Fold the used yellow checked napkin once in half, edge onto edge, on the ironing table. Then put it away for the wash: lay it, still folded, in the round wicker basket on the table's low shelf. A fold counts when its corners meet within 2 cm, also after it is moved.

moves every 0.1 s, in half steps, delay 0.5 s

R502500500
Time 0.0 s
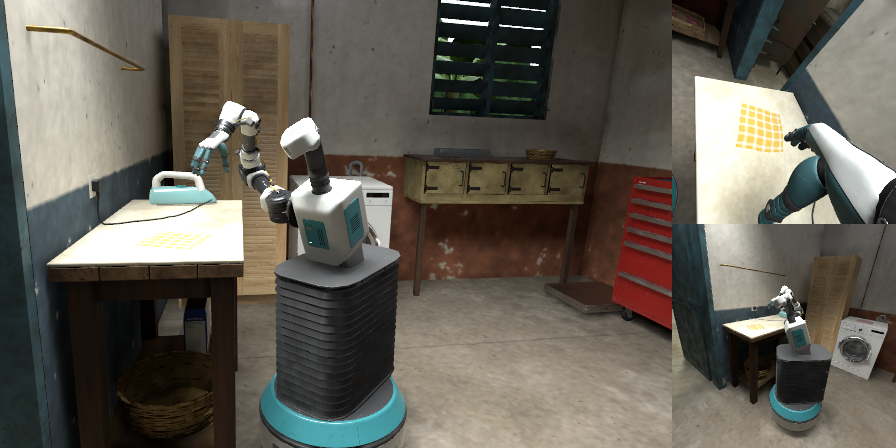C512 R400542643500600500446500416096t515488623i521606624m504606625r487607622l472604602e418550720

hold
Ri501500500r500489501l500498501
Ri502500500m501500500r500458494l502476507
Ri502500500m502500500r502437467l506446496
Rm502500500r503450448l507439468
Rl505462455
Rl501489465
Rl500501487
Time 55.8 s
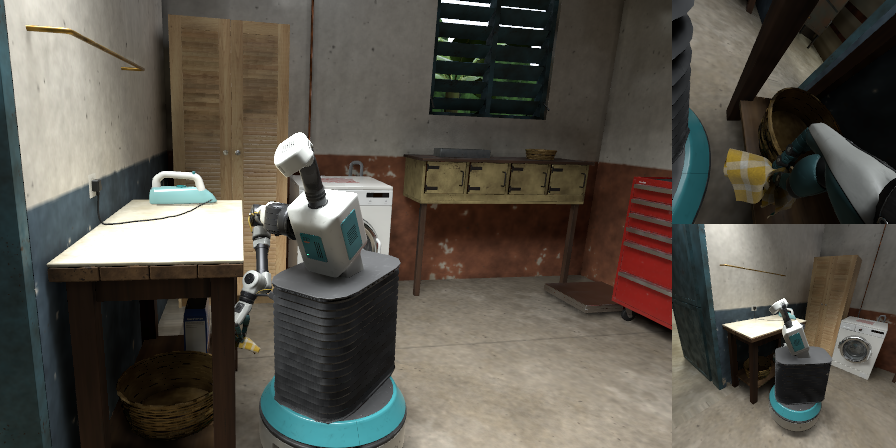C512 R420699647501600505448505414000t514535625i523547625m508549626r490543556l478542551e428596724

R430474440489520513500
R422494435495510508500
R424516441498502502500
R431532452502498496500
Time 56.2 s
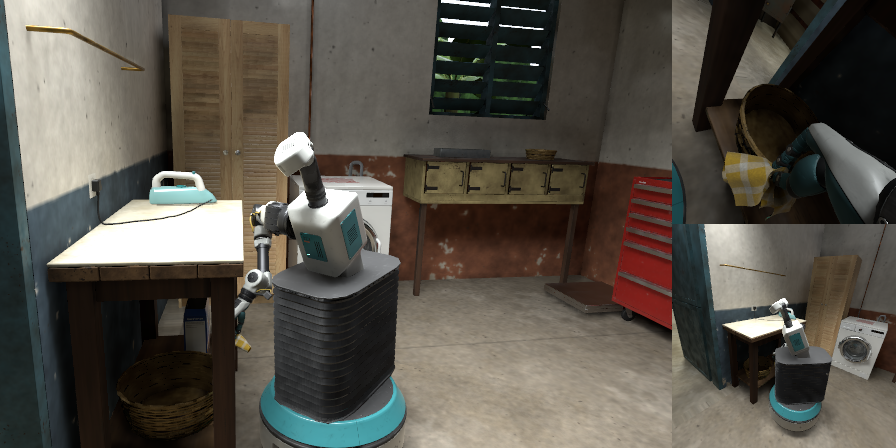C512 R413695646495600497428494431000t514535625i523547625m508549626r490543556l478542551e429596724

R437542462503496492500
R442548468503494488500
R446552473501494486500
R449554479499494484500
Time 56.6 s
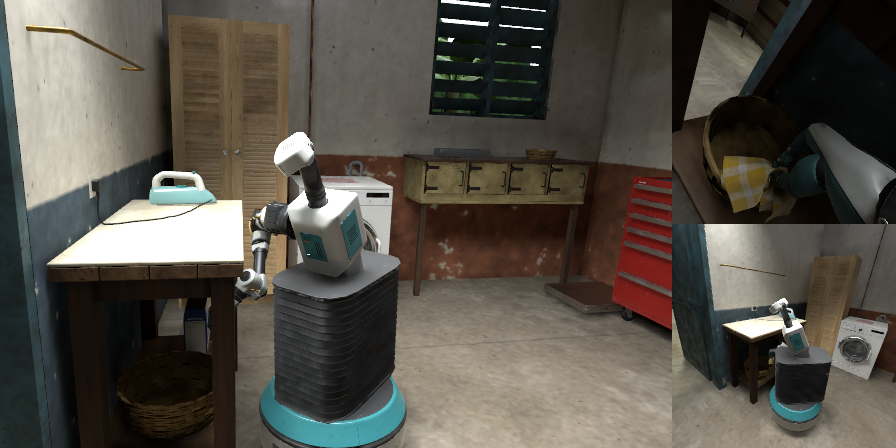C512 R398690633486599491420484443000t514535625i523547625m508549626r490543556l478542551e429608721

R451554481495494484500
R453554485493496484500
R457554489493498484500
R459550491491498485500
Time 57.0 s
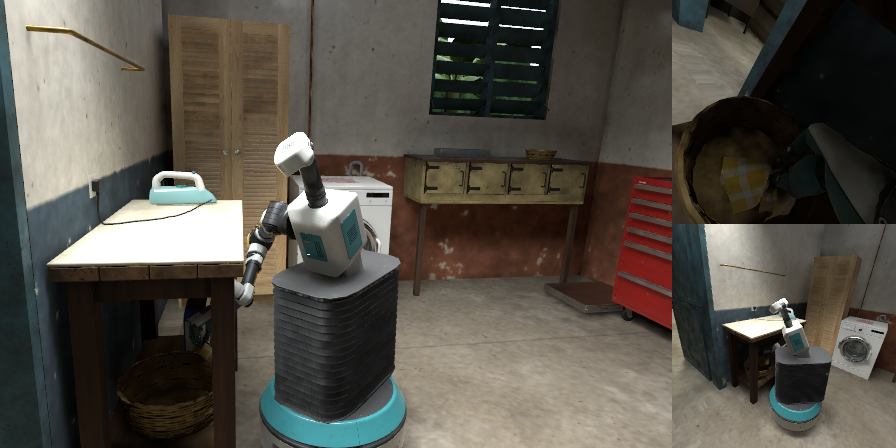C512 R387697627492599492420489441000t514535625i523547625m508549626r490543556l478542551e429619716

R463546492489500487500
R465544492487502487500
R470542494487504487500
R472538494485504487500
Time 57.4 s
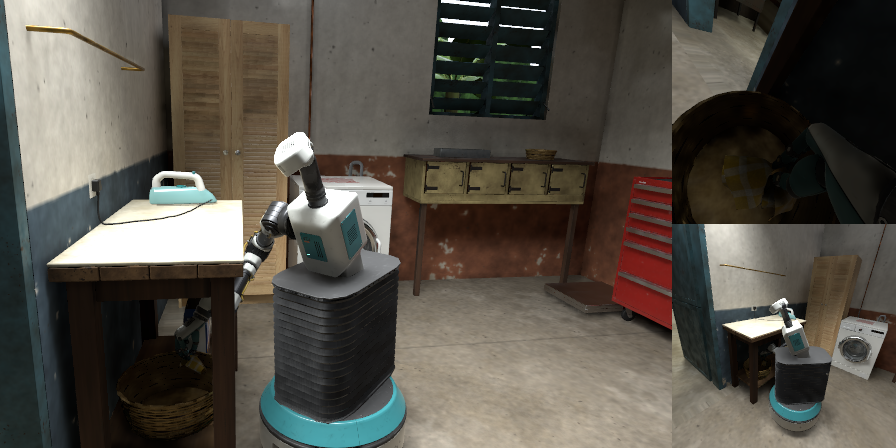C512 R377707623504599490422496438000t514535625i523547625m508549626r490543556l478542551e427628709

R476536496485506489500
R478536495485508489500
R480532497487508491500
R482526497488508493500
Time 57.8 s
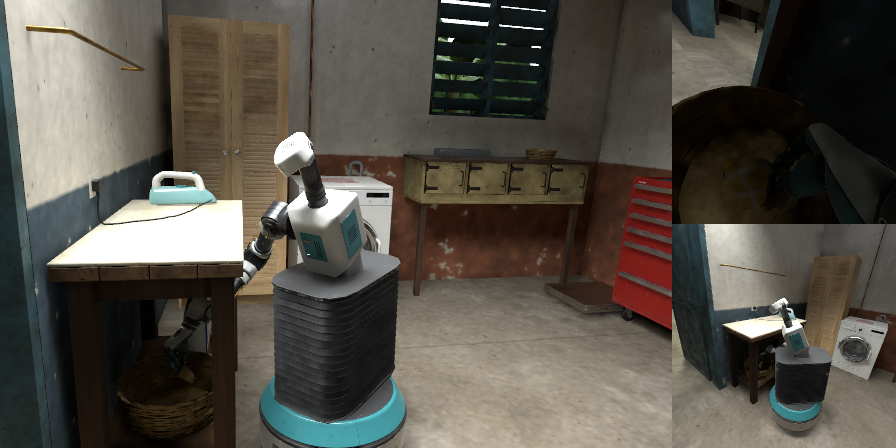C512 R370717621514598483422500438000t514535625i523547625m508549626r490543556l478542551e425635703

R488518499490506495500
R494512498494504496500
hold
R500502500
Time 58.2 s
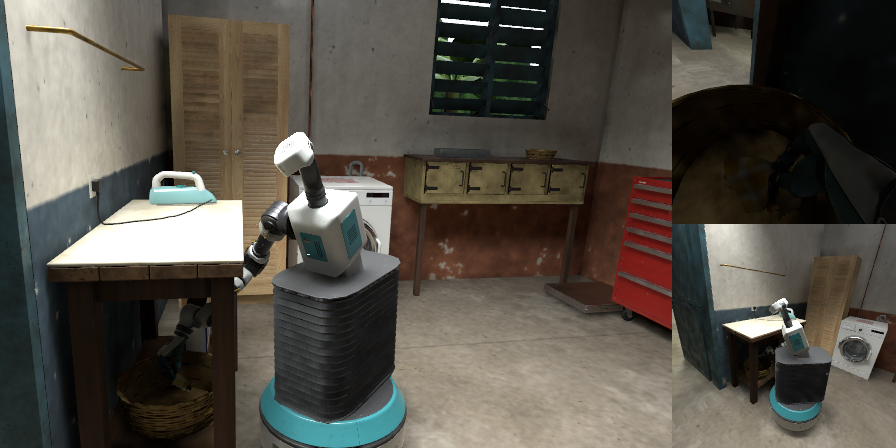C512 R365724619521594473420501441000t514535625i523547625m508549626r490543556l478542551e424640697

hold
hold
hold
hold
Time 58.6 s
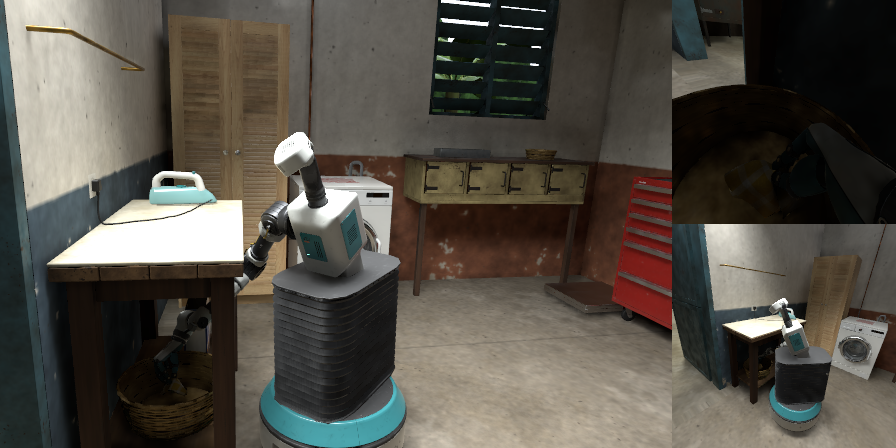C512 R362728618524591465417500444000t514535625i523547625m508549626r490543556l478542551e422642693

hold
R502498502
hold
hold
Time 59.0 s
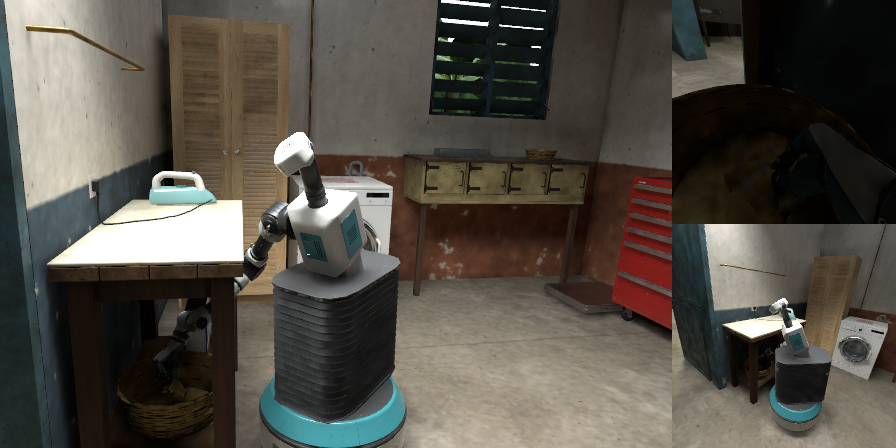C512 R362728618524591465417500444000t514535625i523547625m508549626r490543556l478542551e422642693

hold
hold
hold
R504502496504500502500
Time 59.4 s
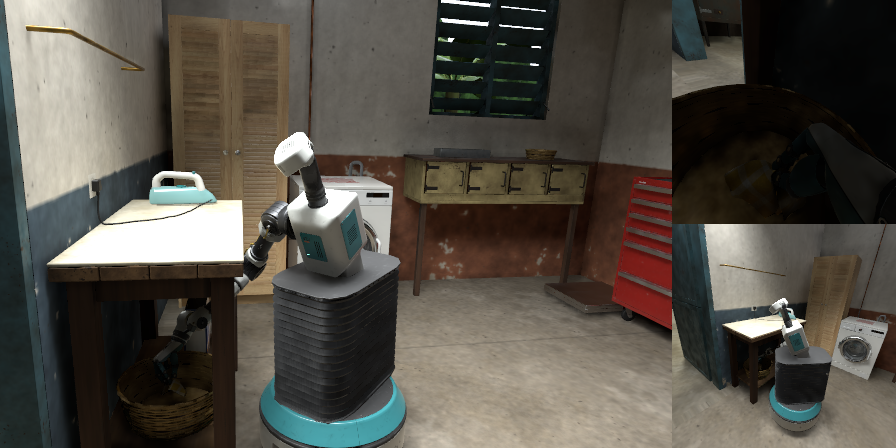C512 R362728618524591465417500444000t514535625i523547625m508549626r490543556l478542551e422642694

R509504491508500505500
R517506481517500513500
R522510475523500517500
R526512468529500520500
